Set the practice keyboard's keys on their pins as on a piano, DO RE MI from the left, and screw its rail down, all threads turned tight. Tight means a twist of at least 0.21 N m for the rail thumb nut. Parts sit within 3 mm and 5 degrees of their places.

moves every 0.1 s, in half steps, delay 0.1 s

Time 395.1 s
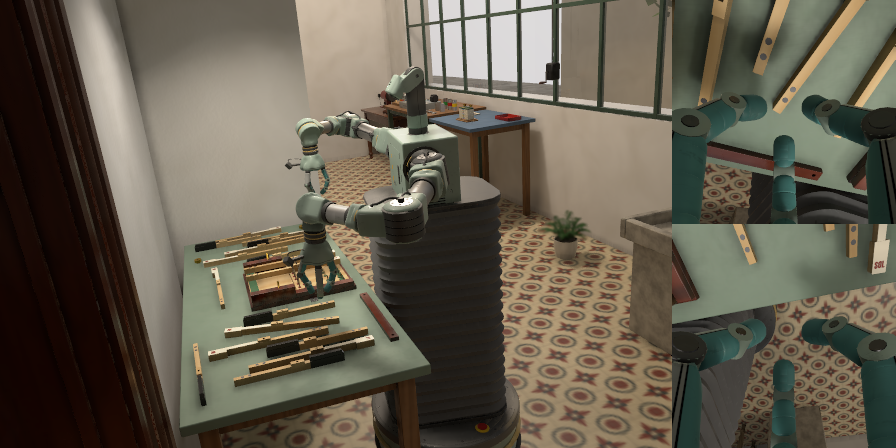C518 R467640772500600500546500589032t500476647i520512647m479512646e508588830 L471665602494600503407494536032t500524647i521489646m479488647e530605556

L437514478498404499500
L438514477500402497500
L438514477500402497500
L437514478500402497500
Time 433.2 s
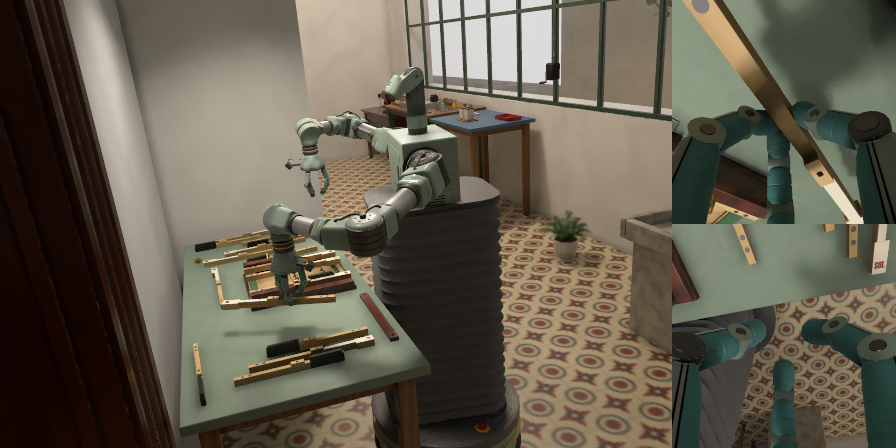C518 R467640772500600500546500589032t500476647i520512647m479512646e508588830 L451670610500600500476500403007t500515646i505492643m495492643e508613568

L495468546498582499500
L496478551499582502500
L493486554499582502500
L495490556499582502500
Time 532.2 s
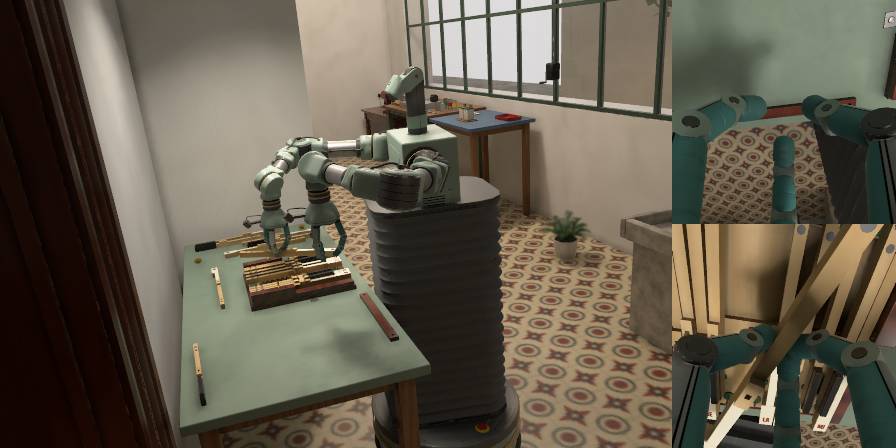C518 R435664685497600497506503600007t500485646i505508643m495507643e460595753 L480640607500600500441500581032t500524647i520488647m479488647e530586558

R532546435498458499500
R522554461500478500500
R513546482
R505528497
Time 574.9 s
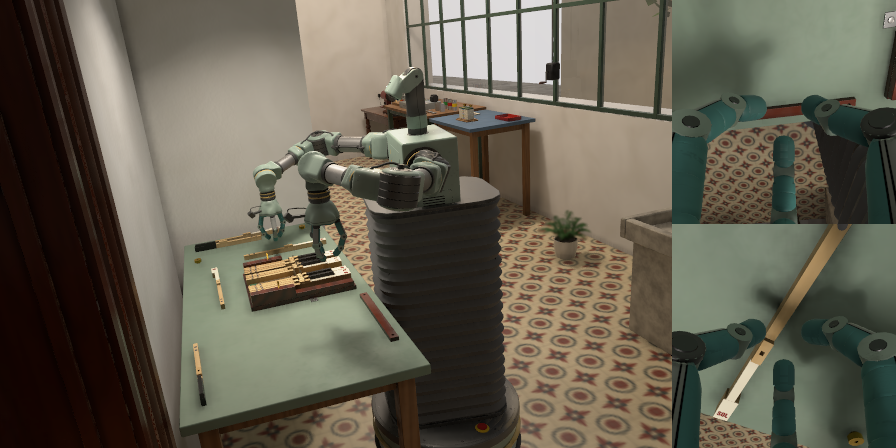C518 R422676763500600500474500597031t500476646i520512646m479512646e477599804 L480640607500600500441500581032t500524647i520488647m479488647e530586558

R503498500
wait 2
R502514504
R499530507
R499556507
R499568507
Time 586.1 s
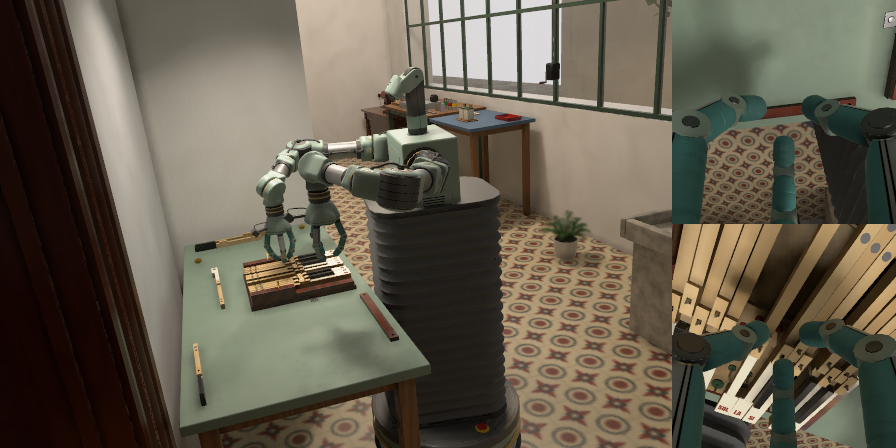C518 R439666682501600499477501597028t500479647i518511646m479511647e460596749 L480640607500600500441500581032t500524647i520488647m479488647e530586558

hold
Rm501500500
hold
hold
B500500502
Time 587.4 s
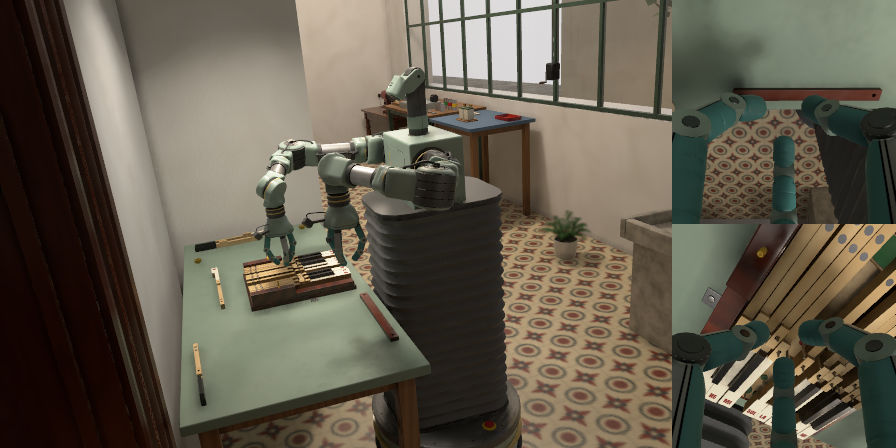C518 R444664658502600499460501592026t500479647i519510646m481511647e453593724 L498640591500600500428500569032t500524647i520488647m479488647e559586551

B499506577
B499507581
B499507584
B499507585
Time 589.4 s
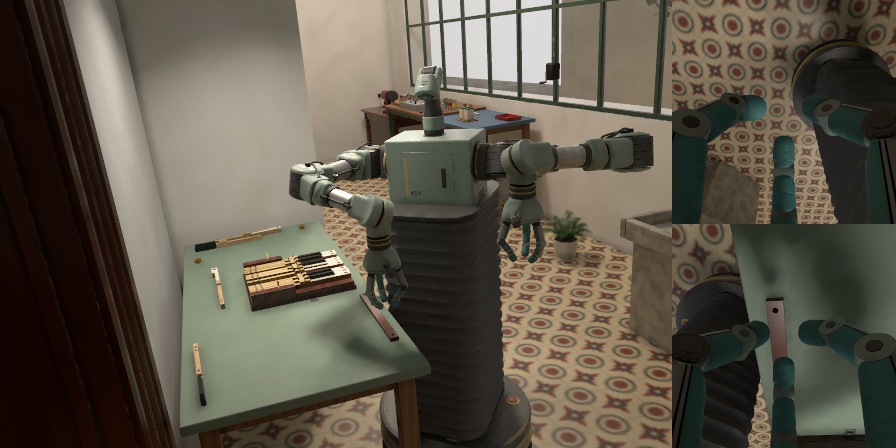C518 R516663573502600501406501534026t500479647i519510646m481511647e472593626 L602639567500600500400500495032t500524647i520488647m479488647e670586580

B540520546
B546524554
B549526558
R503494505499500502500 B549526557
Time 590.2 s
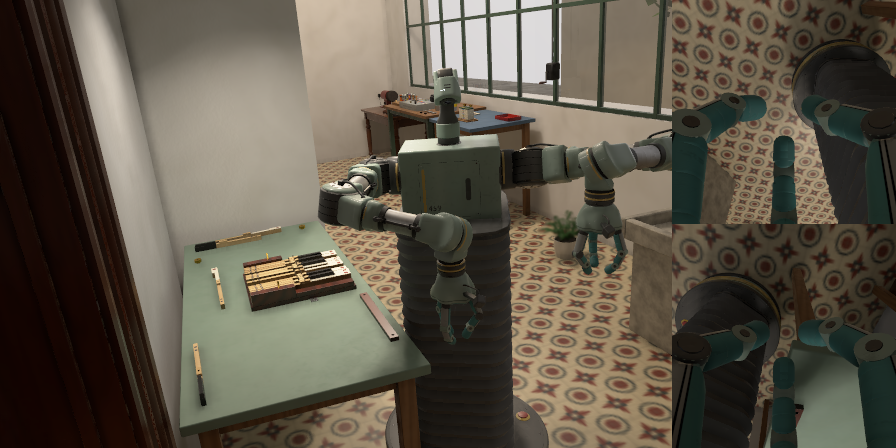C518 R555664520501600501400501505026t500479647i519510646m481511647e497593558 L638640539500600500406500467032t500524647i520488647m479488647e701586573

B510505512
hold
hold
hold
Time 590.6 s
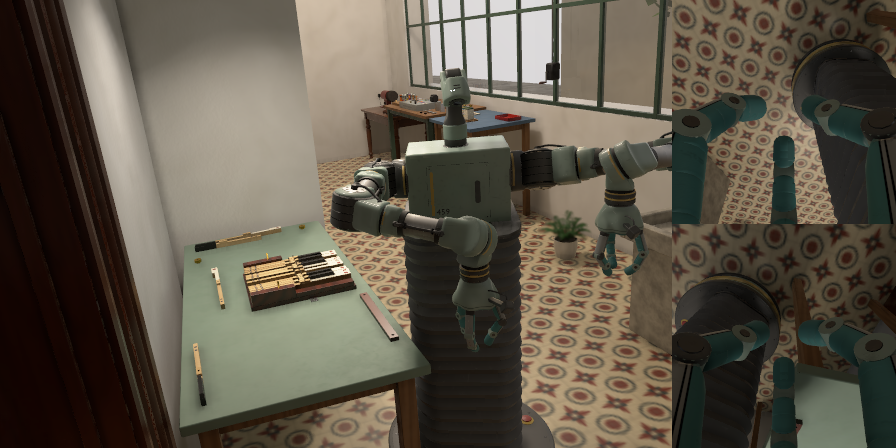C518 R560664516501600501400501502026t500479647i519510646m482511647e500593554 L643640537500600500407500463032t500524647i520488647m479488647e703586573

hold
hold
hold
hold
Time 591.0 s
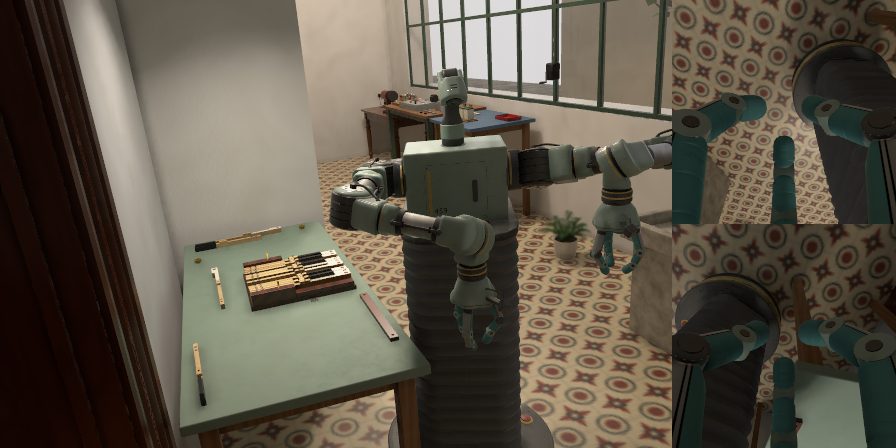C518 R560664516501600501400501502026t500479647i519510646m482511647e501593554 L642640537500600500407500464032t500524647i520488647m479488647e703586573

hold
R475498511500502500500t500497500i502502500m498501500
R452502517500506500500
R413506526500518500500 L499498502
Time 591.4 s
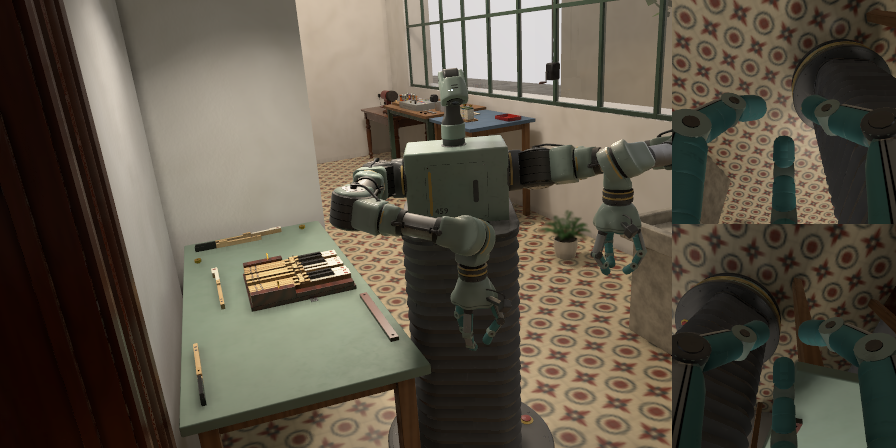C518 R559664516501600501400501502027t500479647i519510646m481511647e500593554 L642640538500600500407500464032t500524647i520488647m479488647e703586573

R385506534500530500500m499501500
R366508541500548500500
R359508543500562500500
R357508544500572500500
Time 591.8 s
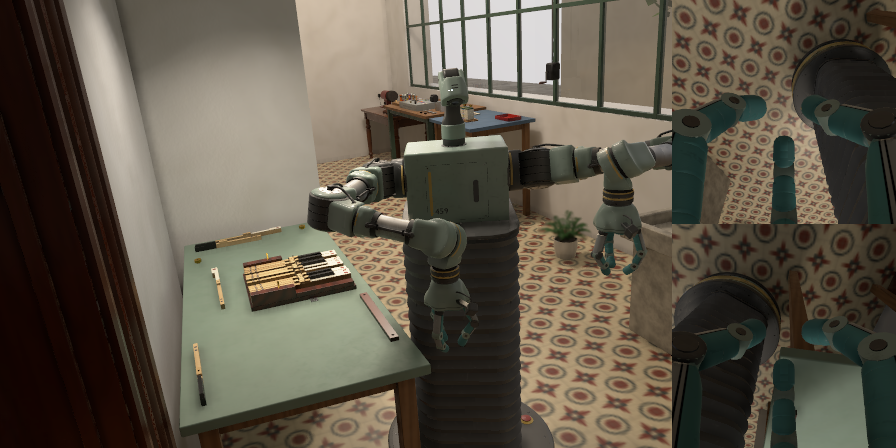C518 R540665521501600501402501521032t500476647i521512646m480512647e479594562 L642640537500600500407500464032t500524647i520488647m479488647e703586573

R359508543500576500500
R360508544500576500500
R360508544500578500500
R357508544502578501500
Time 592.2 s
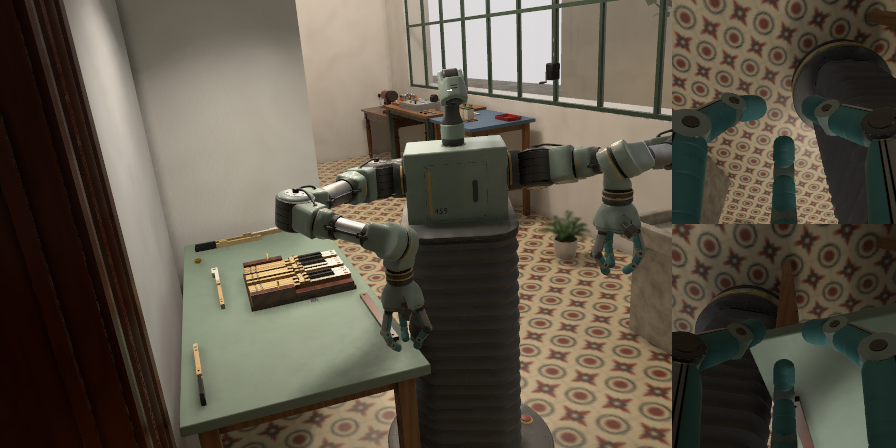C518 R520667527502600500416501555032t500476647i521512646m480512647e465596571 L642640537500600500407500464032t500524647i520488647m479488647e703586573

R357508544502578501500
R359510543502576501500
R359510543500576500500
R359510543500576500500
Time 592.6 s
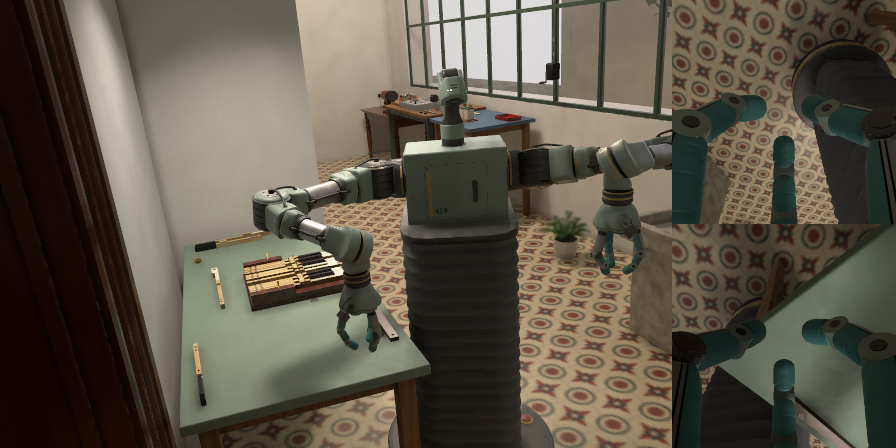C518 R497668534501600500448501585032t500476647i521512646m480512647e450598586 L642640537500600500407500464032t500524647i520488647m479488647e703587573

R359508543500576500500
R359508543502576501500
R360508541502576501500
R360508541502576501500
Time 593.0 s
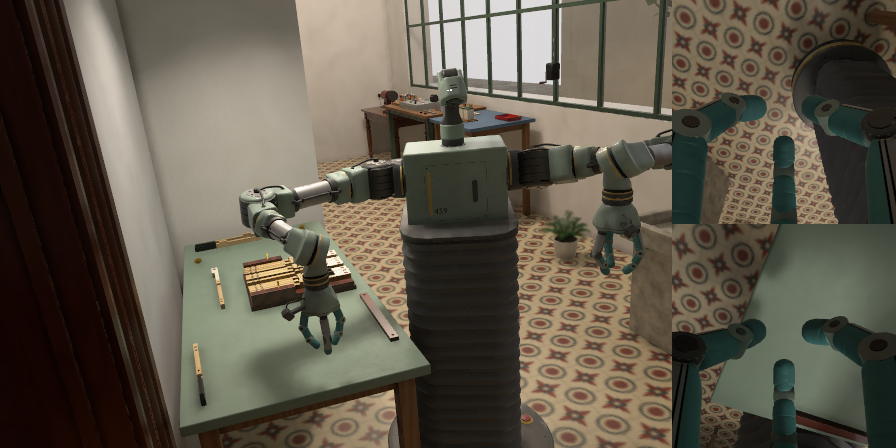C518 R471670541501600499493501600032t500476647i521512646m480512647e438601605 L642640537500600500407500464032t500524647i520488647m479488647e703587573

R360508541502576501500
R359508543499576502500
R359508543499576502500
R360508544499578502500
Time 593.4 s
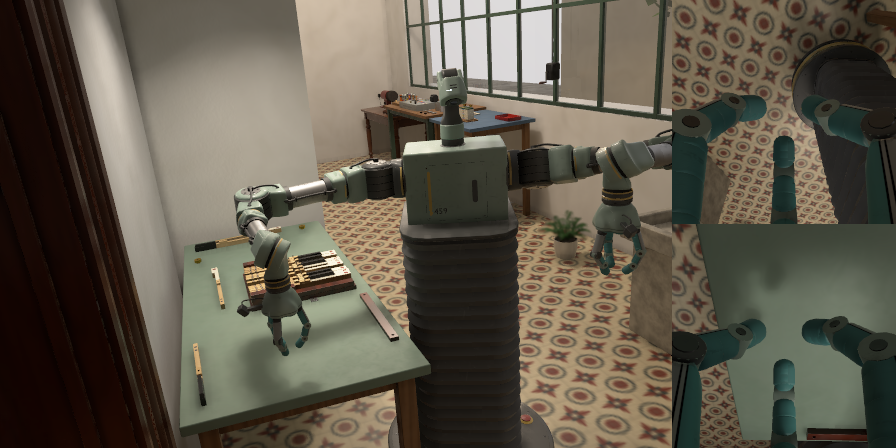C518 R448672547501600499536500593032t500476647i521512646m480512647e433602618 L642640537500600500407500464032t500524647i520488647m479488647e703587573

R362508543502578501500
R362508543502578501500
R360508541502576501500
R362510543500574500500
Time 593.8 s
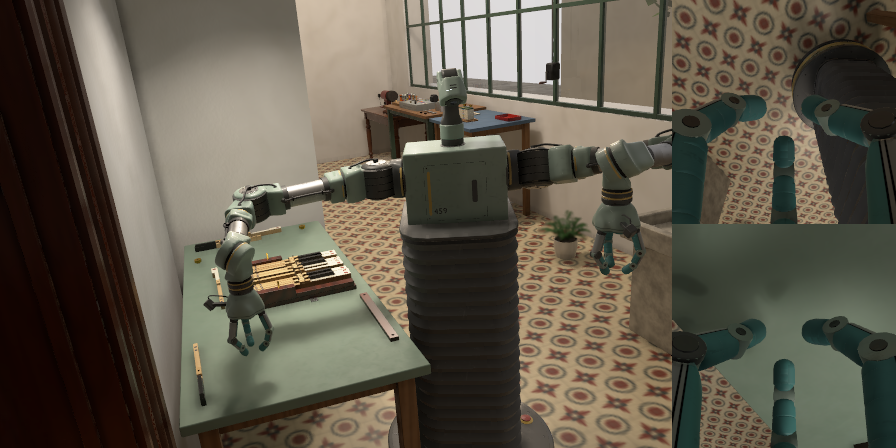C518 R428674553501600500569500573032t500476647i521512646m480512647e432603623 L642640538500600500407500464032t500524647i520488647m479488647e703586573

R362508543500570500500
R366508541500558500500
R374506537500544503500
R398504531500526503500
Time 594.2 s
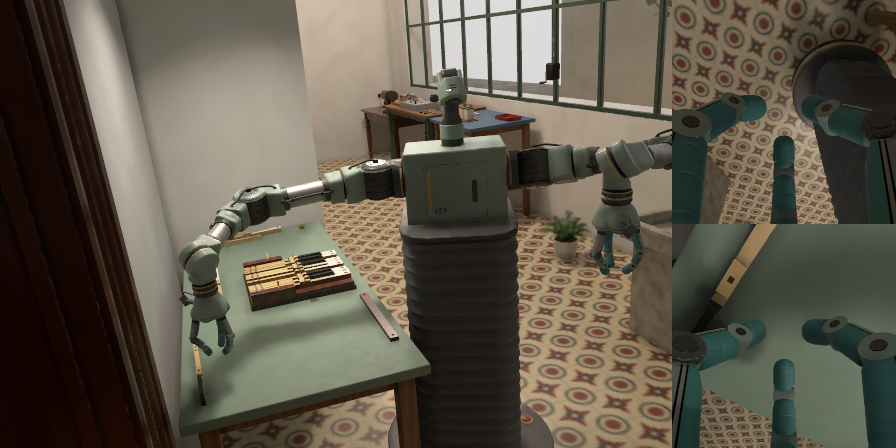C518 R405676559501600500592499540032t500476647i521512646m480512647e432605624 L642640537500600500407500464032t500524647i520488647m479488647e703586573

R427502524500514503500
R459498515
hold
hold
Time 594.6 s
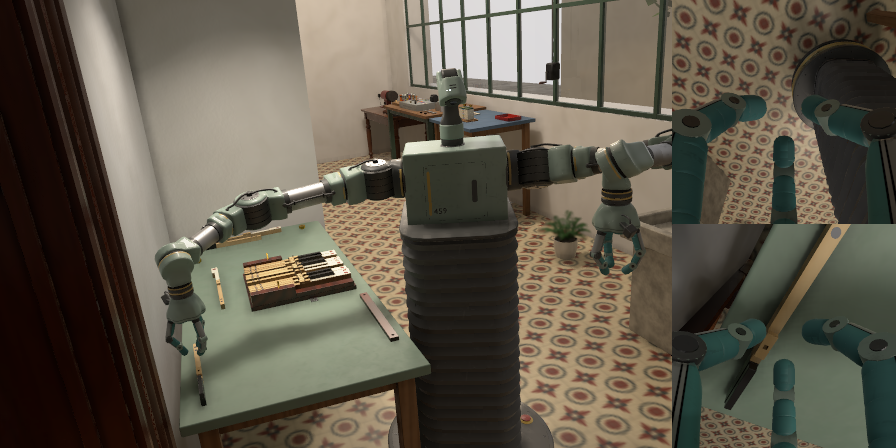C518 R391677563501600500596499529032t500476647i521512646m480512647e433606619 L642640537500600500407500464032t500524647i520488647m479488647e703586573

hold
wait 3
R506496500
hold
hold
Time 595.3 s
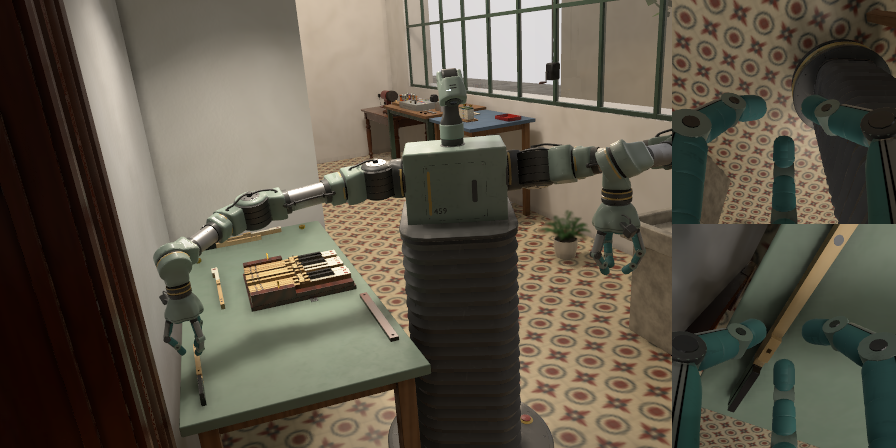C518 R390677564500600500596500529032t500476647i521512646m480512647e433606618 L642640537500600500407500464032t500524647i520488647m479488647e703586573

hold
R510510501
R514528499
R517552499
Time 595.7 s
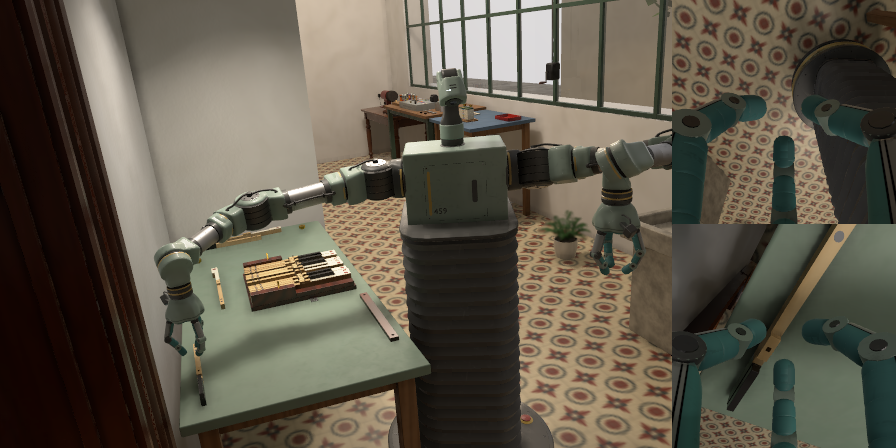C518 R391678563500600500596500529032t500476647i521512646m480512647e433606618 L642640537500600500407500464032t500524647i520488647m479488647e703586573

R514568499500498500500
R511564499
R507550501
R504526501
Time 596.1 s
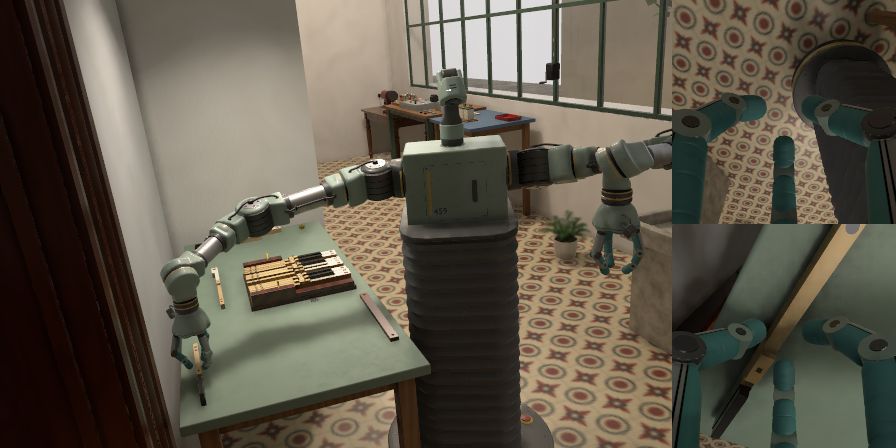C518 R393688563500600500596500530032t500476647i521512646m480512647e434611617 L642640537500600500407500464032t500524647i520488647m479488647e703586573

hold
hold
Rt500504500i497498500m504498500
Rt500511500i490494500m510494500
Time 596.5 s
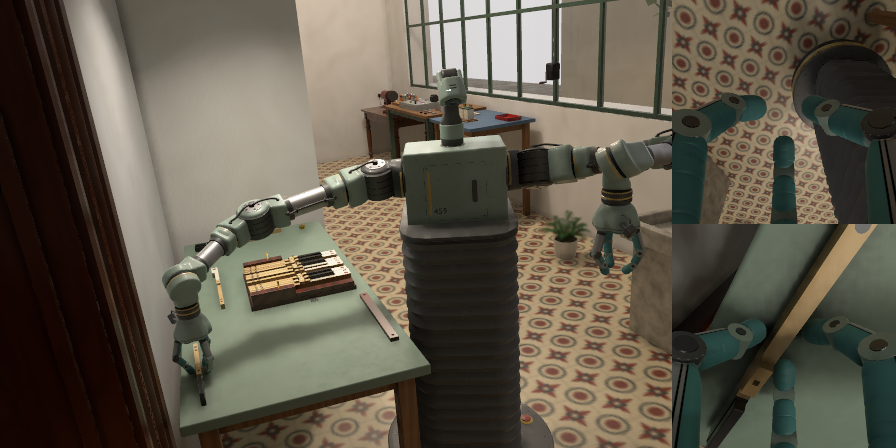C518 R393691563500600500595500530032t500476647i521512646m480512647e434613617 L642640537500600500407500464032t500524647i520488647m479488647e703586573

Rt500507497i491495496m509494496
Rt500502500i498499500m502498500
Rt500501500i498498500m501499500
Rt500513495i488492495m513492494
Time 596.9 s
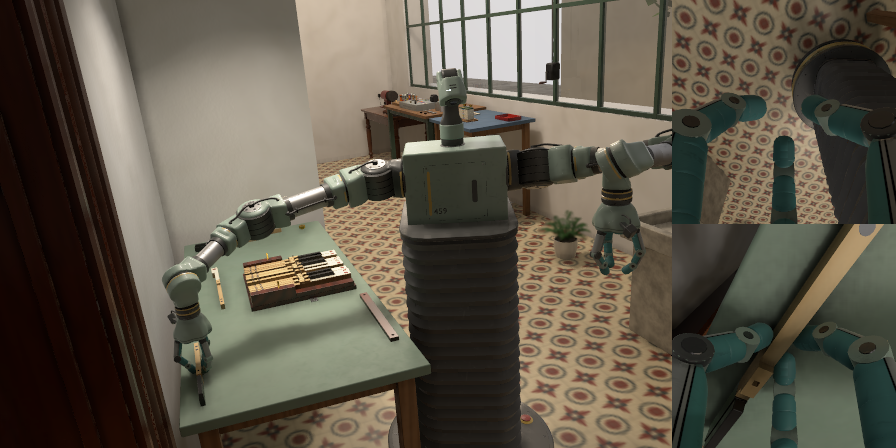C518 R393691563500600500595500530018t500482646i514509645m486508646e434613617 L642640537500600500407500464032t500524647i520488647m479488647e703586573

Rt500523488i474484482m527484481
Rt500528482i469481474m532481473
R502494501t500526484i477484479m523483478
R502476501t500525486i479484482m521484481
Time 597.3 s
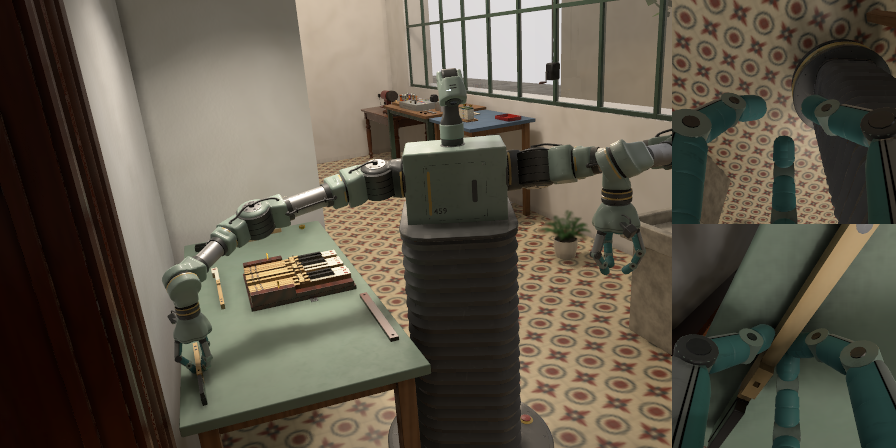C518 R393691563500600500595500530006t500485646i506507643m495507643e434613617 L642640537500600500407500464032t500524647i520488647m479488647e703586573

R503458503t500523487i480485483m520484483
R503442503
R502440504i481485484m519485483
R503454503t500522488i482486485m519485484
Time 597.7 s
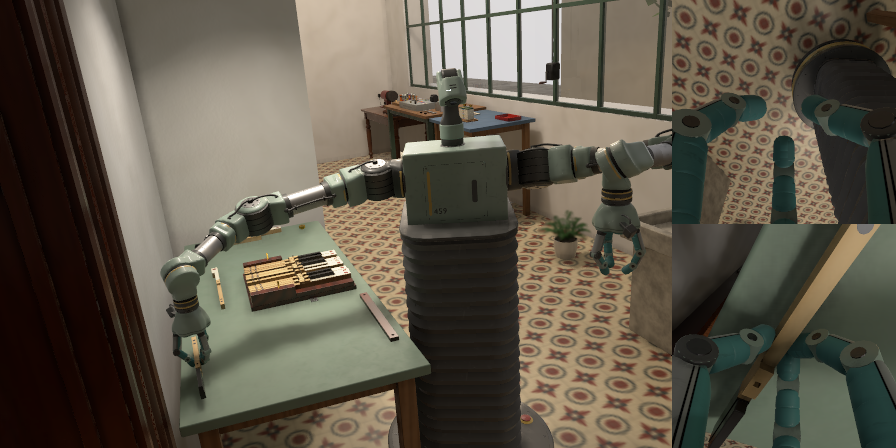C518 R393685563500600500596500530006t500485646i506507643m495507643e434610618 L642640537500600500407500464032t500524647i520488647m479488647e703586573

R502472501
Rt500521488m518485485
R502494501
Rt500521489i483486486m517486486
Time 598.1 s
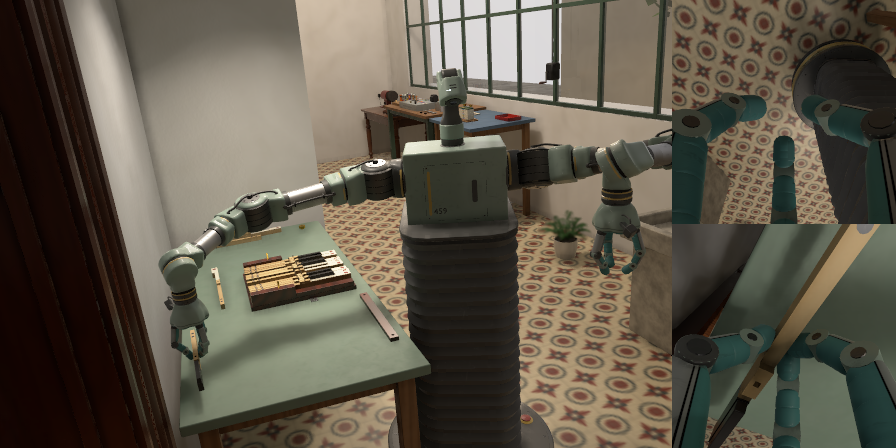C518 R393681563500600500596500530006t500485646i506507643m495507643e433608619 L642640537500600500407500464032t500524647i520488647m479488647e703586573

hold
R503484503
R503462503
R507432514500496500500t500520489i484487487
R516408534500490500500m516487487
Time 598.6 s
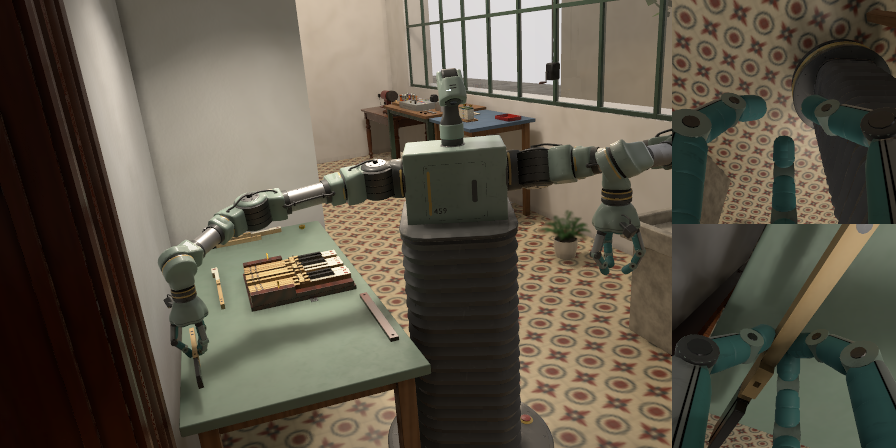C518 R393676563500600500595500530006t500485646i506507643m495507643e433606620 L642640537500600500407500464032t500524647i520488647m479488647e703586573

R527408567500478500500
R538432600499466502500t500519490i485487488 L503498503
R547462624500456503500
R552484636500450503500m515487488
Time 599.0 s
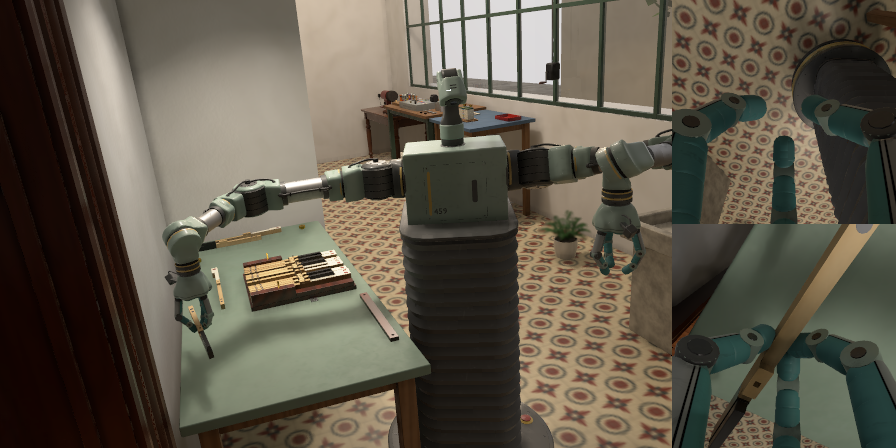C518 R397665576499600500589501545006t500485646i506507643m495507643e430601640 L642640537500600500407500464032t500524647i520488647m479488647e703586573

R554494637502448501500i485488488
R555498636500446500500e522512647
R555498636500448500500e533514643
R555498639499448502500e541514640
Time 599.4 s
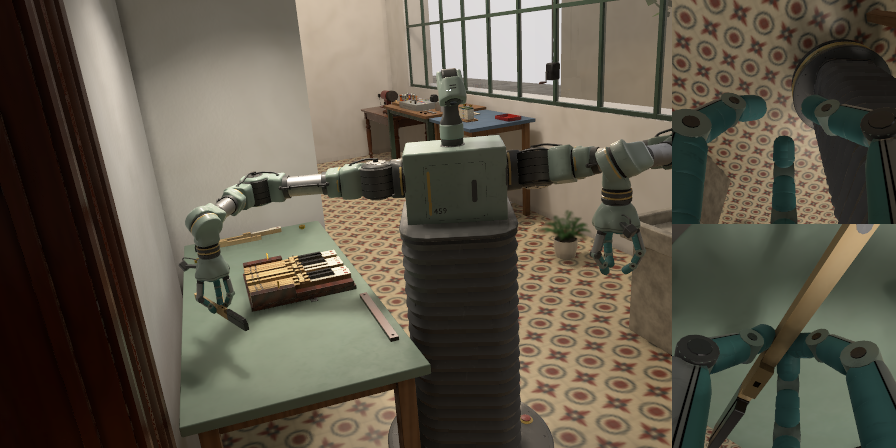C518 R405664596498600499575502566006t500485646i506507643m495507643e431602659 L642640537500600500407500464032t500524647i520488647m479488647e703587573

R555496639499448502500e550508636
R555496639499448502500e559502634
R555498639499448502500e569500629
R553496639499448502500e579496627
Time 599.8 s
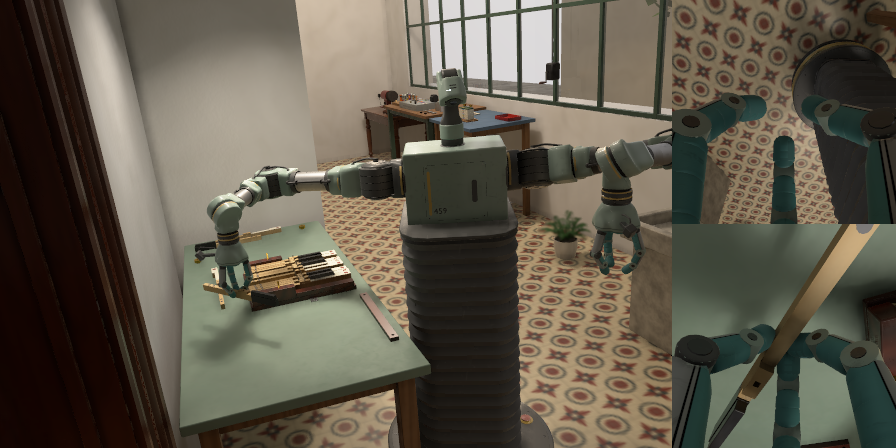C518 R413664618497600498552503585006t500485646i506507643m495507643e439604682 L642640538500600500407500464032t500524647i520488647m479488647e703586573

R553496639500448500500e585488619
R553496639500448500500e595482617
R555498639499448502500e604482609
R555496639499448502500e615478605
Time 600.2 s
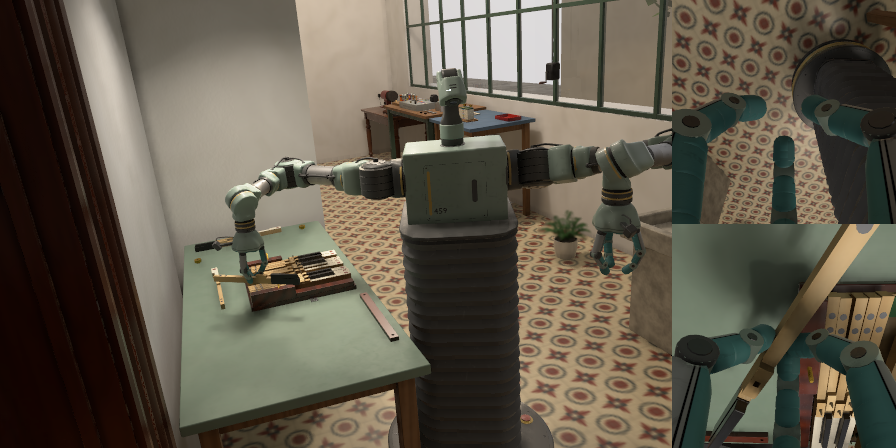C518 R421664641497600497525504597006t500485646i506507643m495507643e453603703 L642640537500600500407500464032t500524647i520488647m479488647e703587573

R548496619499454502500e603480585
R534498587500466500500
R522498555500478500500
R513500537500486500500
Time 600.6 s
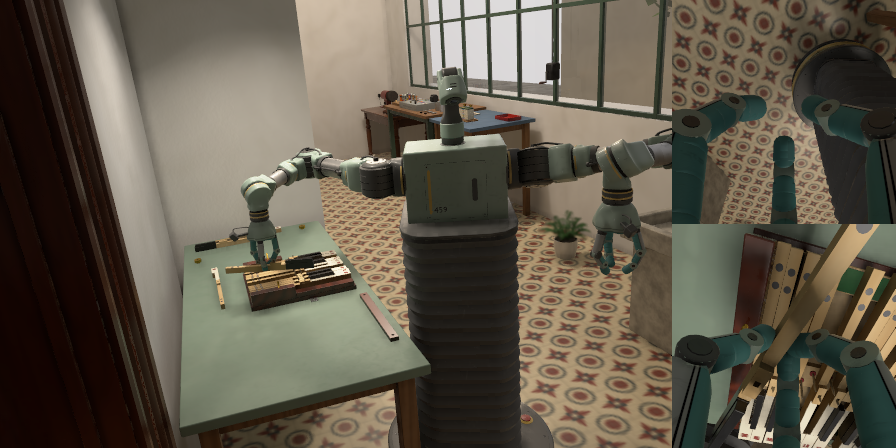C518 R429664659497600495501505600006t500485646i506507643m495507643e470600718 L642640538500600500407500464032t500524647i520488647m479488647e703586572

R511498533500488500500
R513498532500488500500
R513498532500488500500
R514498533500486500500e523452509
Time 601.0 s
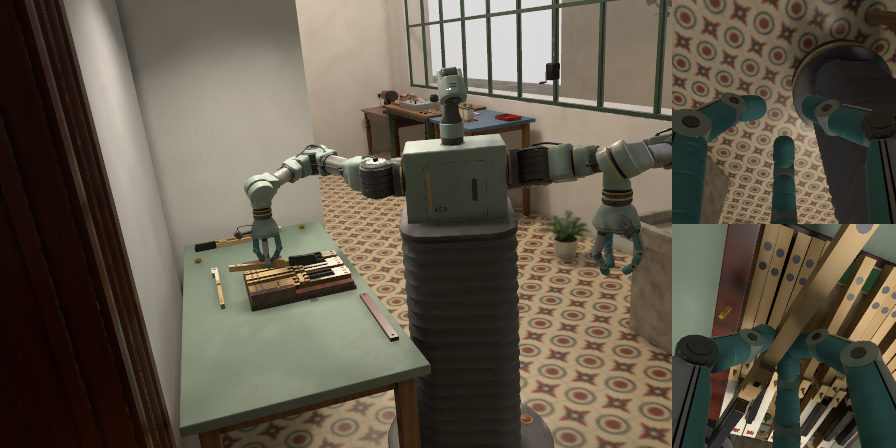C518 R430664664498600495494505600006t500485646i506507643m495507643e475598721 L642640537500600500407500464032t500524647i520488647m479488647e703586572

R513498532500486500500e513380490
R514498533498488499500e503318463
R514498536498490499500e491288430
R516498543497492500500e489312414
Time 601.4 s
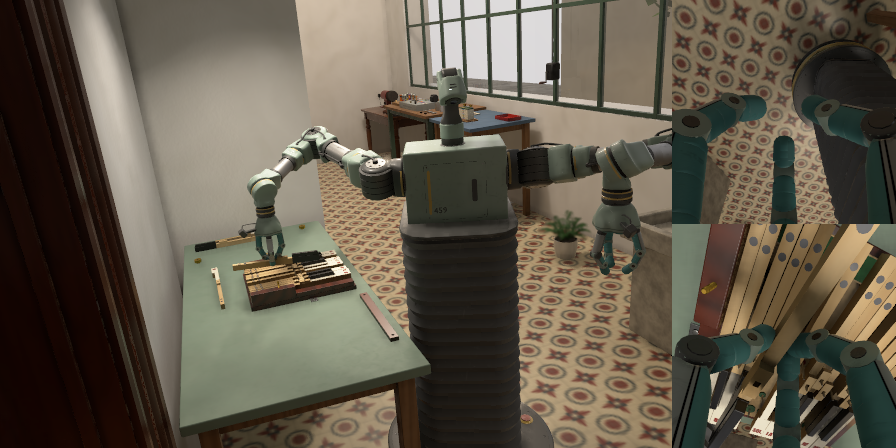C518 R433665669499600495486505599006t500485646i506507643m495507643e477583721 L642640538500600500407500464032t500524647i520488647m479488647e703586572

R515498547499490502500e489354417
R515500550499490502500e491394430
R516500553499488502500e493428444
R517514554499490502500e489454457
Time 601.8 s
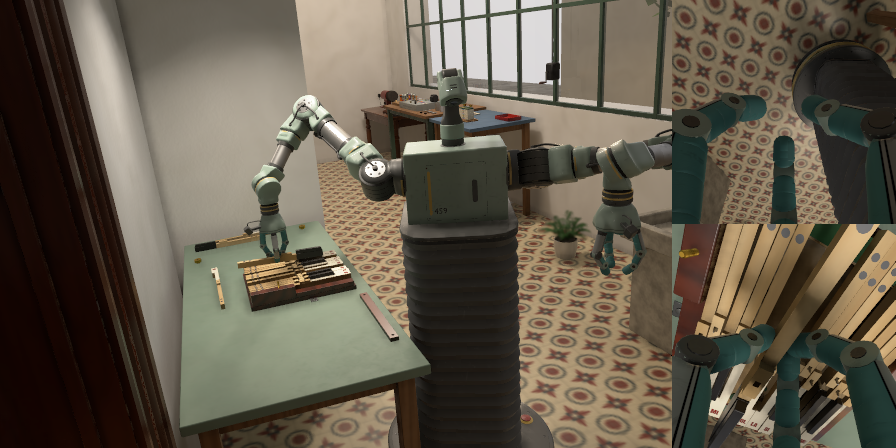C518 R435665676499600494481506598006t500485646i506507643m495507643e476557708 L642640537500600500407500464032t500524647i520488647m479488647e703586572

R517536554499490502500e486488480
R517552545e480516496
R512552529e478526505
R507538514
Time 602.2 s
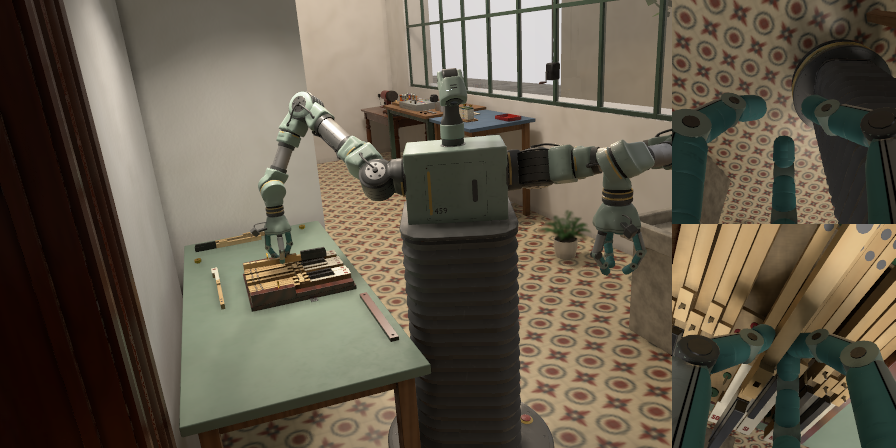C518 R438671684499600493476506597006t500485646i506507643m495507643e474552703 L642640537500600500407500464032t500524647i520488647m479488647e703587572

hold
R502506501
hold
hold
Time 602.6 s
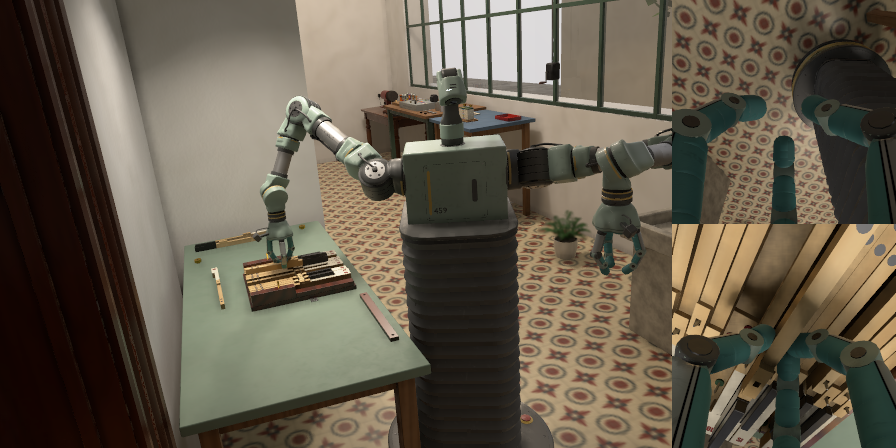C518 R438675685499600493476506597006t500485646i506507643m495507643e471555704 L642640537500600500407500464032t500524647i520488647m479488647e703586572

hold
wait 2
R499498502
R497500503
hold
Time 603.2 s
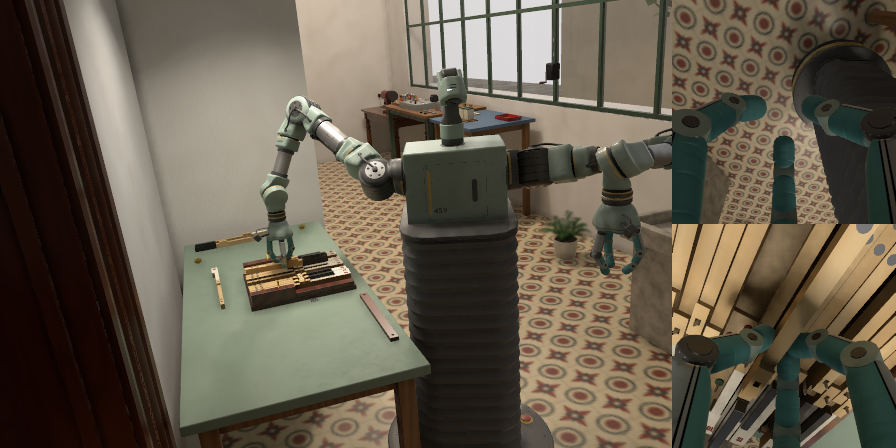C518 R438675685499600494476506597006t500485646i506507643m495507643e471555703 L642640537500600500407500464032t500524647i520488647m479488647e703586572

hold
R502498501
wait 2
R500496503
R500496506499502502500
R500500506
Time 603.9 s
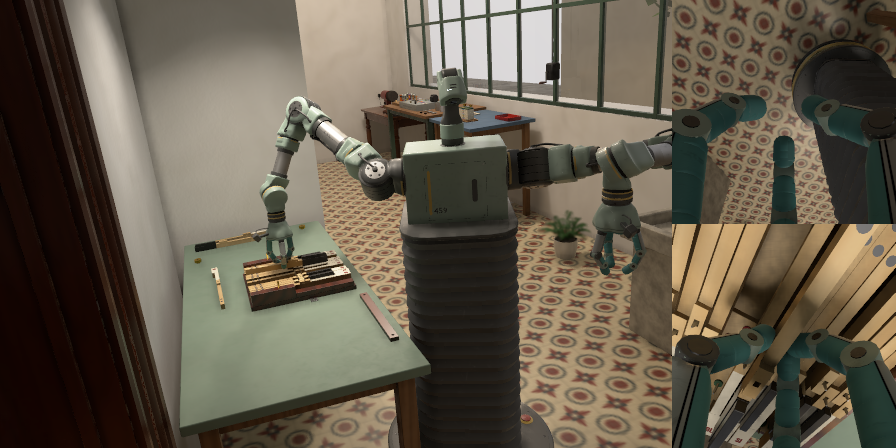C518 R438675685499600494476506597006t500485646i506507643m495507643e471555704 L642640537500600500407500464032t500524647i520488647m479488647e703586572

R500504506
R500508503
R500510503499500502500
R502512501
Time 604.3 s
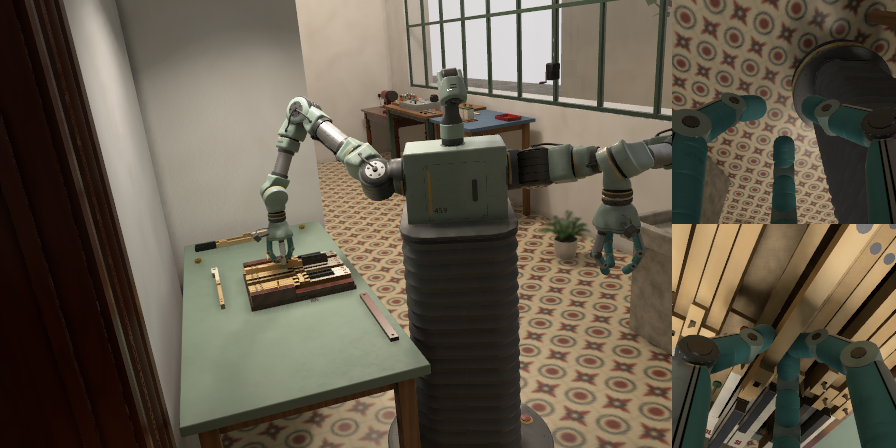C518 R438675685498600493477506597006t500485646i506507643m495507643e471556704 L642640537500600500407500464032t500524647i520488647m479488647e703586572

R502512501499500504500
R502512501
R502512501499500504500
R502514501
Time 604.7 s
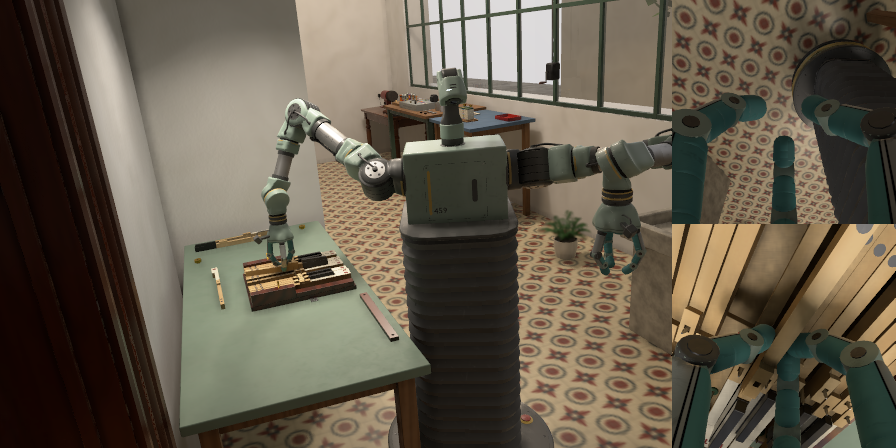C518 R438678685496600493477506597006t500485646i506507643m495507643e470557704 L642640537500600500407500464032t500524647i520488647m479488647e703586572

R502514501
R502508501499500502500
hold
hold
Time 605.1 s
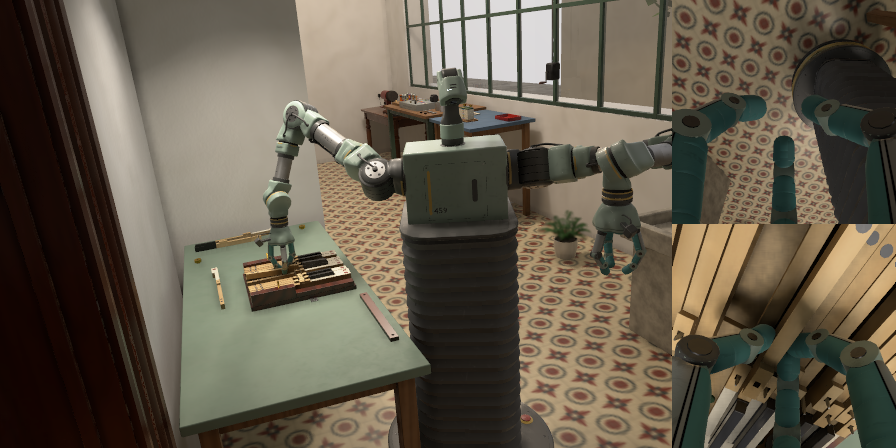C518 R438680685495600492476507597006t500485646i506507643m495507643e468558703 L642640537500600500407500464032t500524647i520488647m479488647e703586572

hold
R500500503t500510496i492494495m508493495
Rt500501500i499500500m501500500
Rt500498500i501501500m499501500
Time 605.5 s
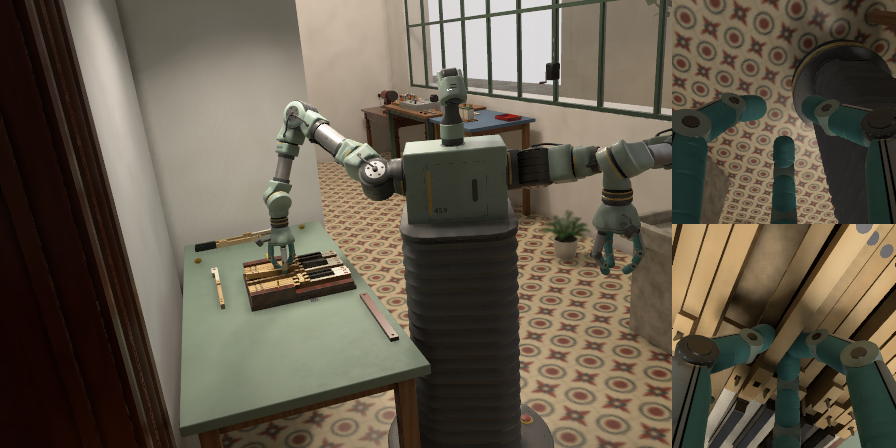C518 R438680685495600492476507597007t500484646i506507644m495507644e469558704 L642640537500600500407500464032t500524647i520488647m479488647e703586572

Rt500497500i502501500m498501500
Rt500496499i503501499m497501499
Rt500496500i503501500m496501500
Rt500496500i502501500
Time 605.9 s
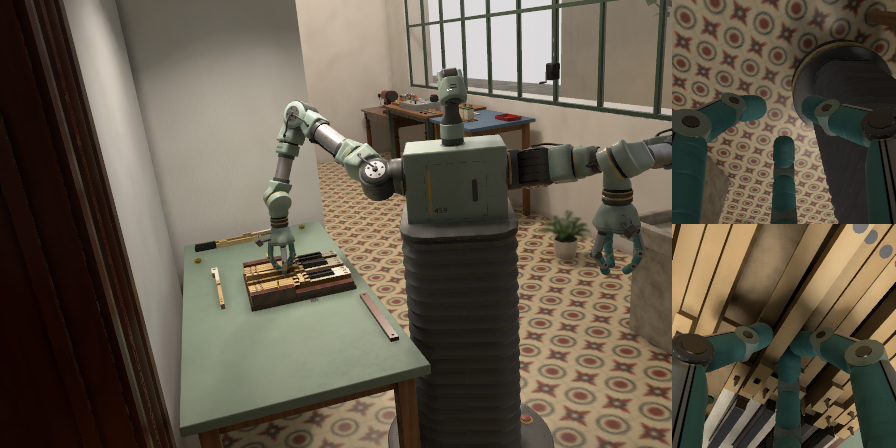C518 R438680685495600492476507597013t500481646i509509644m493509643e469558704 L642640537500600500407500464032t500524647i520488647m479488647e703586572

Rm497501500
Rm496501501
Rt500498501m496502501
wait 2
R502462501m496502502
R502426501t500499500m495502502
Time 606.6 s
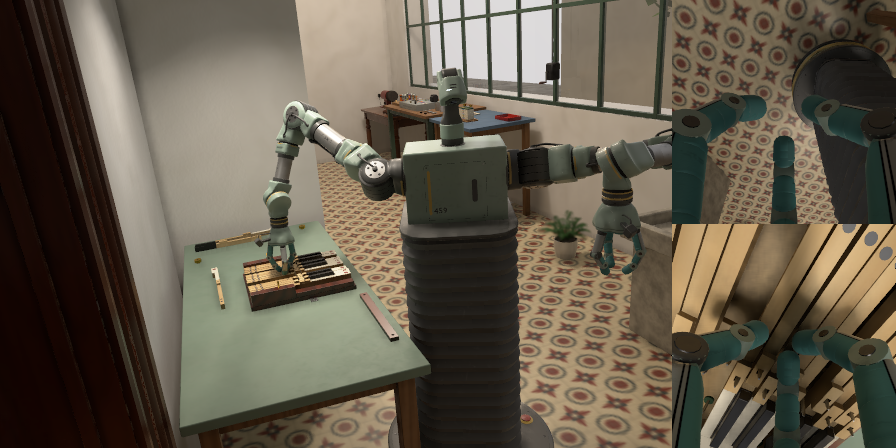C518 R438680685495600492476507597016t500478646i510510644m491509643e468558704 L642640537500600500407500464032t500524647i520488647m479488647e703586572

R500406503t500502500i502500500m495502502e550430485
R503410503t500502500i505501502m496501502e524416447
R502434501i506501502m496500501e502426433
R498460499i506501502m496499501e494452448
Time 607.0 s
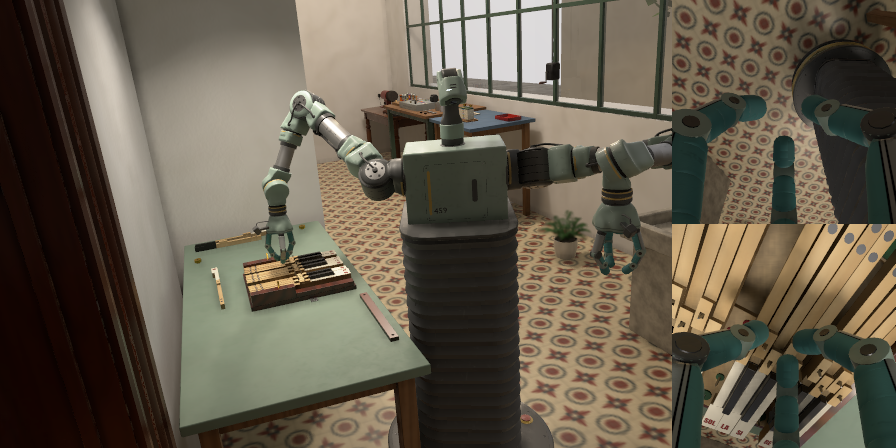C518 R438668686495600492477507597020t500479646i512510644m486511645e475549702 L642640538500600500407500464032t500524647i520488647m479488647e703586572

hold
Rt500499500i503500501m498500501
hold
hold
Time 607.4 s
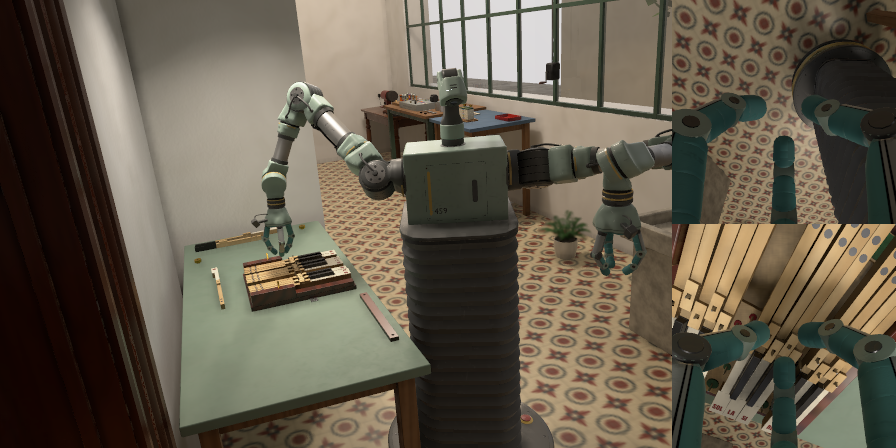C518 R438663685495600492476507597025t500479647i517511646m483510646e474543695 L642640537500600500407500464032t500524647i520488647m479488647e703587572

B499500500
B491496497
B477490492
B464483487
